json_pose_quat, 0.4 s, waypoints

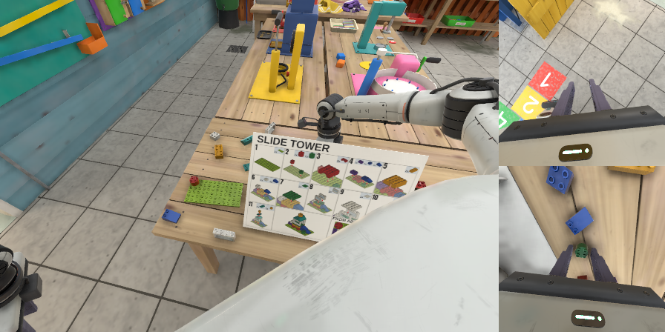R 418 -510 22, -19 -9 -98, 45 -89 0, 45. L 373 355 89, -2 39 -92, 100 4 0, 37. Base. Head -29 50. Camera 137 -37 613, 56 -31 -77, -48 -88 0
{"right": {"position": [0.418, -0.510, 0.022], "rotation": [0.022, 0.968, 0.229, -0.103], "gripper": 0.045}, "left": {"position": [0.373, 0.355, 0.089], "rotation": [0.145, -0.678, -0.707, -0.138], "gripper": 0.037}, "base": [0.000, 0.000, 0.000], "head": [-0.502, 0.876]}

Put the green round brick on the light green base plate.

{"right": {"gripper": 0.000}, "left": {"rotation": [0.146, -0.678, -0.707, -0.139]}}
